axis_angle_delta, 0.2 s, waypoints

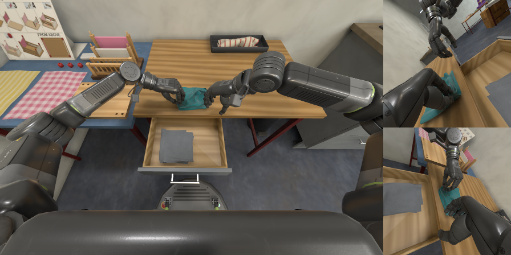R 431 -91 885, -4 0 -100, 64 76 -3, 45, tips 15 17 125, 21 77 126, 4 76 125, -12 77 122, -27 79 109. L 505 54 833, 2 -35 -94, -3 94 -35, 0, tips 14 -34 125, 22 -48 125, 4 -50 126, -13 -47 121, -28 -48 109. Base. Head 0 54. Camera 120 0 1287, 49 0 -87, 0 -100 0

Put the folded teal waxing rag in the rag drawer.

right position: 3.9 0.6 0.2; rotation: 0.07 -0.12 -0.99 8.3; gripper: 4.5; thumb: 0.0 0.1 0.0; index: 0.0 0.0 0.0; middle: 0.0 0.1 0.0; ring: 0.0 0.0 0.0; little: 0.0 0.0 0.0
left position: 0.0 0.0 0.0; rotation: -0.99 0.12 -0.08 0.1; gripper: 0.0; thumb: 0.2 -2.0 -0.7; index: -0.2 0.7 -0.3; middle: 0.0 0.5 -0.3; ring: 0.0 0.0 0.0; little: 0.0 -0.1 0.0
base: 0.0 0.0 0.0
